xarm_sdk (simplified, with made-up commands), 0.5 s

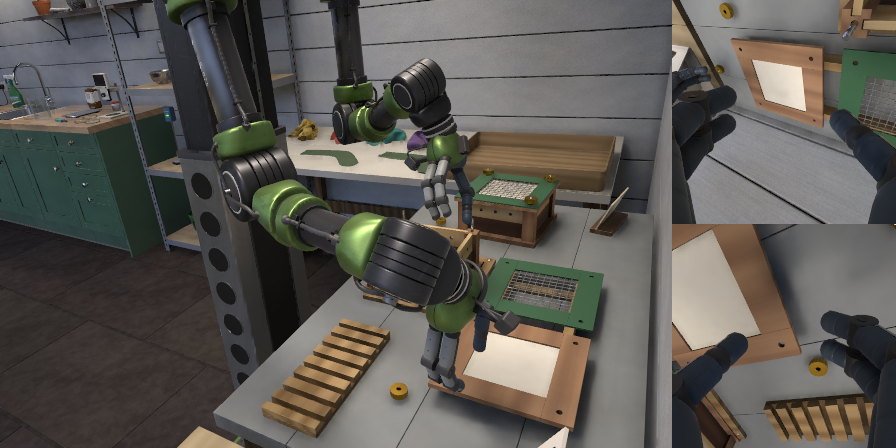R 530 -294 112, 4 20 -98, -24 -95 -20, 54, tips 0 -36 146, 12 35 146, -12 35 146. L 425 -40 211, 30 -52 -80, 24 86 -46, 69, tips 0 43 146, 12 -42 147, -12 -44 147. Base. Camera 702 -812 565, -52 75 -40, 84 53 -10
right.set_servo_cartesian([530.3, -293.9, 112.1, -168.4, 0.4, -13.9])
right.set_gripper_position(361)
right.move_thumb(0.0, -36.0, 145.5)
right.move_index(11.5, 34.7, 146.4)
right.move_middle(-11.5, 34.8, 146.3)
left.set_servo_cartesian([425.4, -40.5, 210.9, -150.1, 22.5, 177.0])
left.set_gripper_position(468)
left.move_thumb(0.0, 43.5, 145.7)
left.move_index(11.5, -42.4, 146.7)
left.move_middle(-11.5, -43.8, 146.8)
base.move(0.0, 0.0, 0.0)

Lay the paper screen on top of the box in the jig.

right.set_servo_cartesian([569.5, -261.1, 87.2, -164.6, 0.2, 0.6])
right.set_gripper_position(362)
right.move_thumb(0.0, -36.1, 145.5)
right.move_index(11.5, 35.0, 146.2)
right.move_middle(-11.5, 34.6, 146.1)
left.set_servo_cartesian([498.6, -81.1, 219.2, -126.7, 8.6, 216.0])
left.set_gripper_position(364)
left.move_thumb(0.0, 36.1, 145.7)
left.move_index(11.5, -34.8, 146.8)
left.move_middle(-11.5, -35.2, 146.8)
base.move(-0.1, 0.0, 0.0)
